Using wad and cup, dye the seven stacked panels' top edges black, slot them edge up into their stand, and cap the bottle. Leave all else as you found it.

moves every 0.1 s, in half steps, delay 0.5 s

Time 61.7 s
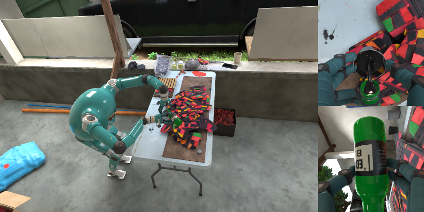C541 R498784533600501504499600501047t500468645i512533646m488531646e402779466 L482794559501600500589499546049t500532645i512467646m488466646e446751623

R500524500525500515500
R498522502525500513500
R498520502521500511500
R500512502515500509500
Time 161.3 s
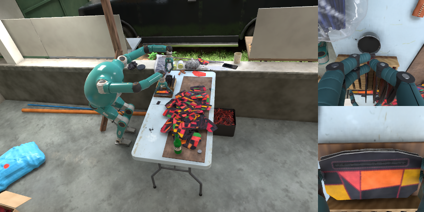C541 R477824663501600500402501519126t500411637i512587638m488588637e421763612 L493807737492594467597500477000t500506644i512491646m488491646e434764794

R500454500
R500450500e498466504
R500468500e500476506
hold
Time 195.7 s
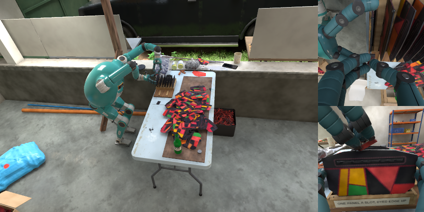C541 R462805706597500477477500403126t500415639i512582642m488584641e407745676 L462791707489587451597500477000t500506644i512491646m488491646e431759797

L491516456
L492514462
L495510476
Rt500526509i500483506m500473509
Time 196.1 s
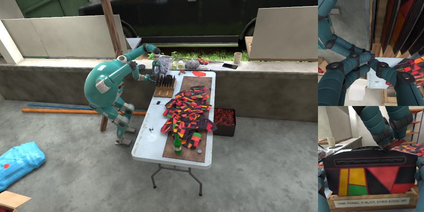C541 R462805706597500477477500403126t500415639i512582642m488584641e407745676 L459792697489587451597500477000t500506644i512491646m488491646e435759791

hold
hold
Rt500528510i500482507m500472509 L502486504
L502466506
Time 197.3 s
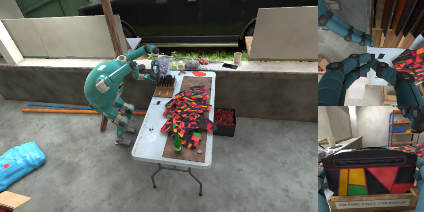C541 R462804707597501477477500403126t500414639i512582642m488583641e407744675 L458783690489586451597500477000t500506644i512491646m488491646e439757785

R500520498498500500500 L560478528522500495500
R498512496496500502500 L562506538534498492500
R500512498492500502500 L557538543544498491500e506470462
R500516502490500503500t500521509i500488505m500479508 L549562545549498489500e500468472
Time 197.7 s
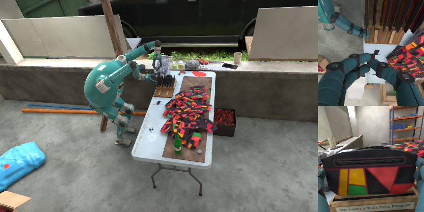C541 R464806706597503478478506403126t500414639i512582642m488583641e408746674 L468768694489589455597500477000t500506644i512491646m488491646e441750778

R500512504492500502500t500507503i500496502m500493503 L538560540543498489500e497476482
Rt500499500i500501500m500501500 L526544529530498492500e499484486
Rt500498499i500502499m500502499 L513524515516498495500e502494492
Rt500498498i500503498m500503498 Le500496498
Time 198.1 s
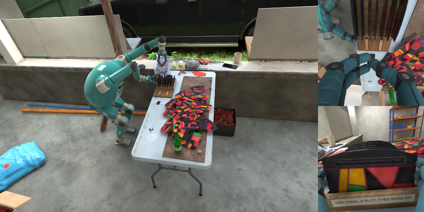C541 R464810705597503477477504403126t500414639i512582642m488583641e408749675 L481765702493596472598501478000t500506644i512491646m488491646e443744768

Rt500497497i500504497m500504497
R498498502t500491491i500511492m500511492
R492488502t500493494m500509493
R484476503t500499499i500503497m500502497
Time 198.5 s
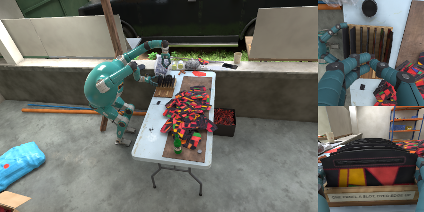C541 R464812706597504477477499403126t500412638i512584641m488585641e408750676 L489777710499600499598501479000t500506644i512491646m488491646e443740765

R476458497506506504500t500501502i500501499m500500499
R469444486515514509500
R472434464531528518500m500501500
R479430445546540527500
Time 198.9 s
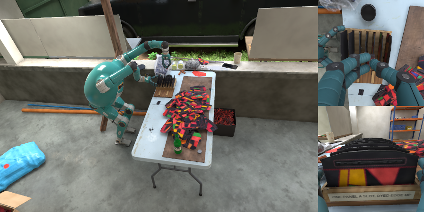C541 R464812706597504477477499403126t500406632i512591636m488592636e408749676 L489777710500600500598500479000t500506644i512491646m488491646e443740765

R484432431552546533500
R485438423552548535500
R490450404548546531500
R493462386544540527500e510470357
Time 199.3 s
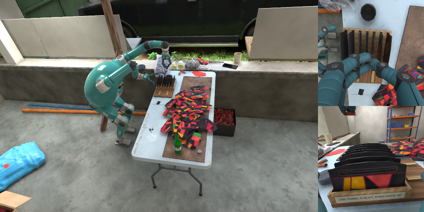C541 R458802704595511471470506405126t500405633i512593634m488593634e409739669 L489777710500600500598500479000t500506644i512491646m488491646e443740765

R498476374540536526500e499480346
R502484368538536526500e487494343
R502488368538534526500e475506343
R502488370537534524500e461514350
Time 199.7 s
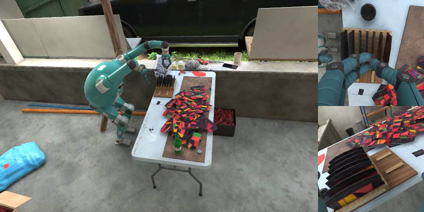C541 R454790691578543454441526424126t500405633i512593634m488594634e412730652 L489777710500600500598500479000t500506644i512491646m488491646e443740765

R502490368535534524500e450520363
R504490366535534524500e440524375
R504488366537534524500e433528388
R504490366537534524500e434530406
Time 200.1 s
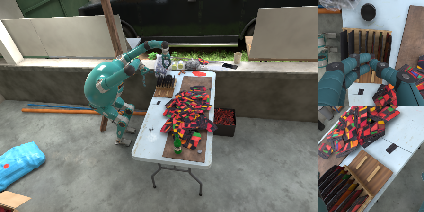C541 R452784660550574455415532457126t500405633i512593634m488594634e410726610 L489777710500600500598500479000t500506644i512491646m488491646e443740765

R504490368535534524500e439528425
R502490372535532522500e449524443
R502494396529526518500e464520462
R502494426519518513500
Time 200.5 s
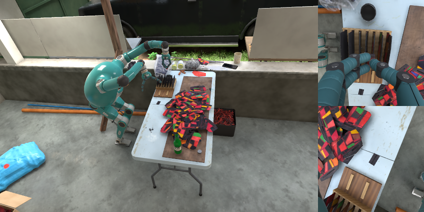C541 R452782631526592470403523489126t500405633i512593634m488594634e397731582 L489777710500600500598500479000t500506644i512491646m488491646e443740765

R502496462508510508500
R501498488
hold
hold
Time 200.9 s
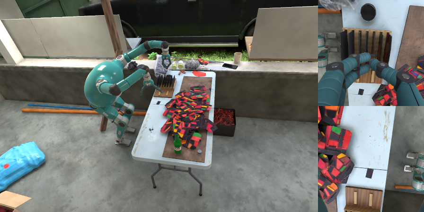C541 R451780603505600494402506517126t500405633i512593634m488594634e385737569 L489777710500600500598500479000t500506644i512491646m488491646e443740765

hold
hold
hold
hold
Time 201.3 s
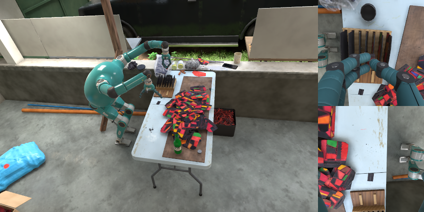C541 R451780596500600500403500524126t500405633i512593634m488594634e384738568 L489777710500600500598500479000t500506644i512491646m488491646e443740765

hold
hold
hold
hold
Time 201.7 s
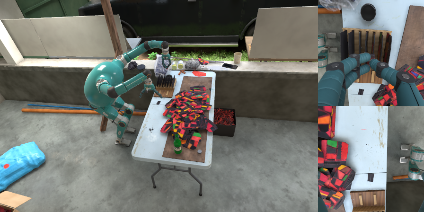C541 R451780596500600500403500524126t500405633i512593634m488594634e385738568 L489777710500600500598500479000t500506644i512491646m488491646e443740765

hold
hold
hold
hold
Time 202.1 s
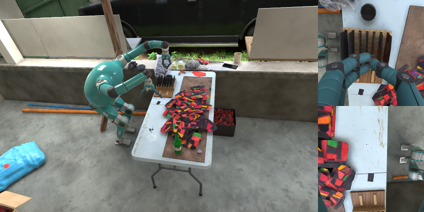C541 R451780596500600500403500524126t500405633i512593634m488594634e385738568 L489777710500600500598500479000t500506644i512491646m488491646e443740765

hold
hold
hold
hold
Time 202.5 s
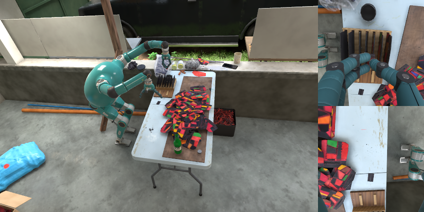C541 R451780596500600500403500524126t500405633i512593634m488594634e385738568 L489777710500600500598500479000t500506644i512491646m488491646e443740765

hold
R496498504506514494500t500505503i500499500m500499500 L513508513
R492494508513530485500t500513509i500490507m500491506 L526518529
R489488513521546475500t500514509i500488508m500489507 L539526546
